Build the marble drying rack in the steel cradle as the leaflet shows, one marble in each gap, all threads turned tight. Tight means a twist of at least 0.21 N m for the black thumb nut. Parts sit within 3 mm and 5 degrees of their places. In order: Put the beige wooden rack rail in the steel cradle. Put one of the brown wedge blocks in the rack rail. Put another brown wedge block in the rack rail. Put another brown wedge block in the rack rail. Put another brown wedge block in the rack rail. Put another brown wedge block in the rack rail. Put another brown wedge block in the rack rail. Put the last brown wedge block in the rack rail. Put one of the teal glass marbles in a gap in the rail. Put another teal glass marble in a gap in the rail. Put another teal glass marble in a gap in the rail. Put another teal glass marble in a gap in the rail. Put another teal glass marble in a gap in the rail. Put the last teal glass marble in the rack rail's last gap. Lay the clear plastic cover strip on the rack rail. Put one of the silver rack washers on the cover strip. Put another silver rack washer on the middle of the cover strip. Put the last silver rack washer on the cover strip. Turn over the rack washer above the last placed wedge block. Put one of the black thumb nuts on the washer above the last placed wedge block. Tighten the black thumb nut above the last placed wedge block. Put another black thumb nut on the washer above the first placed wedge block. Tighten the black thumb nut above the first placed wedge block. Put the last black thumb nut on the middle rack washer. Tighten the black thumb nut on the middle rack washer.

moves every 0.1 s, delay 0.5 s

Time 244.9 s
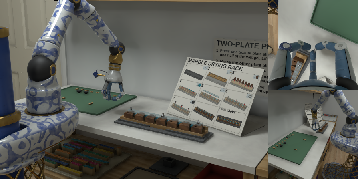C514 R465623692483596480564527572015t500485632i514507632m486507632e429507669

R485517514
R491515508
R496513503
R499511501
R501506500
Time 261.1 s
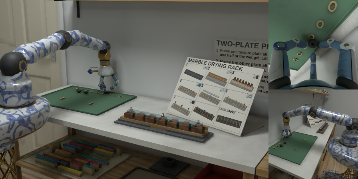C514 R458635780504600506547493588038t500473633i523514633m477514633e410553712

Rt500504500i497498500m502498500
Rt500509500i493496500m507495500
Rt500503500i497498500m503498500
R500500500t500502499i497498498m504498498
Rt500502498i496498497m504498497
R500496500
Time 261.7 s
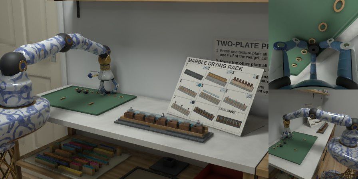C514 R458639780504600506547492588038t500473633i523513633m477514633e411555712

R500492500
R500489500
R500489500
R500488500
R500488499
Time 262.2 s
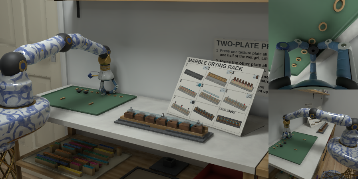C514 R458639780504600506547492588026t500479631i518510631m482510631e411554712

R500493499
hold
hold
R504498487499494500500
R508495472499486500500
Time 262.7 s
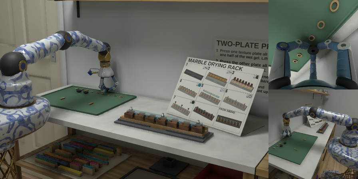C514 R458633780504600507547492588026t500479631i518510631m482510631e410550712

R513493457499479499500
R517492447498474499500
R518491441498472499500t500502500
R519491440498472499500
R519491440497471499500
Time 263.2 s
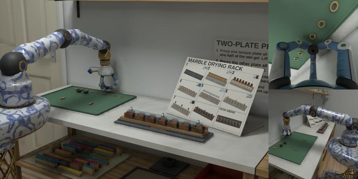C514 R459632777504600506541493591026t500479631i518510631m482510631e410544710

R520491439497471500500
R520491440497471500500t500502499
R520491440498471500500e512481468
R520491440498471500500e512483467
R520491440498471500500
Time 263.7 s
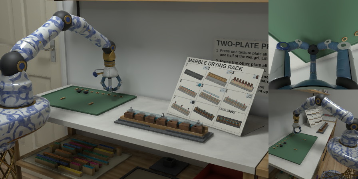C514 R469628747504600505493495600025t500480632i518510631m482510631e416522694

R520492440498471500500
R520492440498471500500
R520491441498471500500
R519491441498471500500
R519492441498472500500
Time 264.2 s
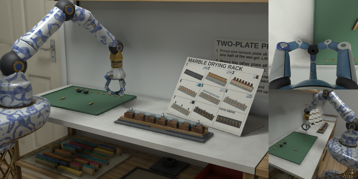C514 R481623711502600503438499578025t500480632i518510631m482510631e424512675

R518493444499473500500
R515497455499478500500
R511501468499485500500
R506502484499492500500
hold
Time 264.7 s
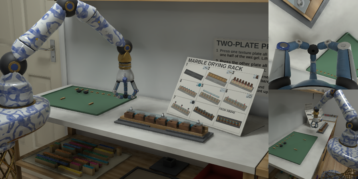C514 R492618678501600500406500535025t500480632i518510631m482510631e429508655

hold
R499500500
Rm503499499
R499504500
R498508500
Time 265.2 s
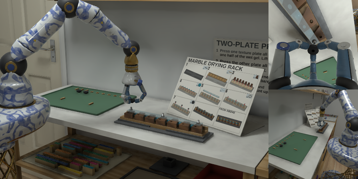C514 R497618663500600500401500510025t500480632i518510631m482510631e432508646

R498510499
R498509499
R499507499i498498499
R499505500
R500504500
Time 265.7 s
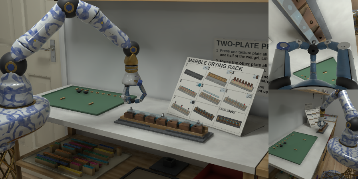C514 R496620663500600499401500511025t500480632i518510631m482510632e433509647

R500503500t500502498i497499499
hold
hold
R500500500t500502499
hold
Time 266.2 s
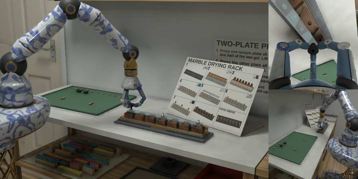C514 R495624663500600499401500511025t500480632i518510631m482511632e434510647

hold
R500501500t500501500i498499499m502499499
R500503500
R500503500
R499503500500502500500
R499502500500511500500i499499500m501499500
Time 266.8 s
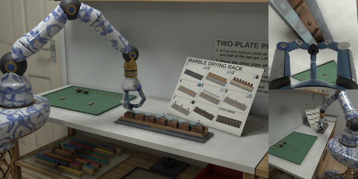C514 R496624663500600499401500511025t500480631i518511632m482511632e434510647

R500501500500523500500
R500501500500536500500i499500500e497500514
R499501500500545500500
R499501500500548500500t500501500
R499500500500549500500
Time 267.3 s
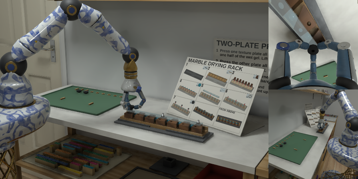C514 R495626663500600499402500518026t500480632i518510631m482511632e434511647

R499500500500549500500
R499501500500549501500t500501499
R499501500500549501500
R499501500499549500500
R499500500499549500500
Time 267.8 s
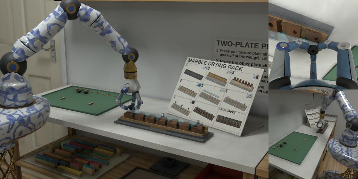C514 R495626663501600500444500583026t500479632i518510632m482511632e433511655

R499500500500545500500e497505517
R499501500500528500500
R499500500500510500500m501497499
hold
hold
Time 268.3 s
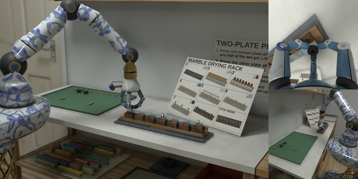C514 R495626663500600499533501595026t500479631i518510632m482512632e431512662

R500500500500522500500
R501500499500545500500
R500500500500554501500
R500499500500554500500
R500500500499555500500m501496499
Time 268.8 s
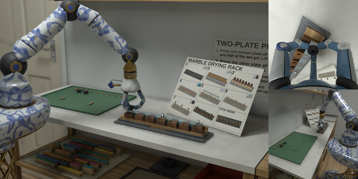C514 R495626664500600500556500583026t500479631i518510632m481512632e430513666

R500500500499555500500
R500500500500555500500
R500500500500554500500e497510517
R500500500500554500500i499500499
R501500500500550500500t500501500
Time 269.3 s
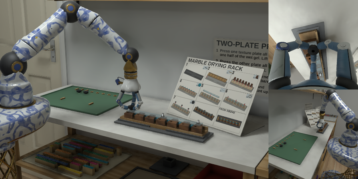C514 R495625664500600499600500504026t500479631i518510632m482512632e429516673

R501500500500532500500m502499499
Ri497500500m503499499
Ri498500500
R500500499
R500500499499504500500
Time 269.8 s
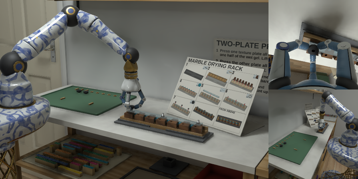C514 R496625664500600500557500418026t500479632i518510632m481509632e428521681

R500500500499523500500
R501500500500543500500
R501500499500552500500e499513514
R501500499500554500500
R501500498499554500500
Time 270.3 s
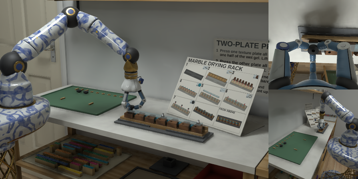C514 R496625664500600499542499409026t500479632i518511632m482509632e428522682

R501500498499555500500
R500500498500555500500e498514512
R500500499500555500500
R500500499499554500500
R500500499499550500500
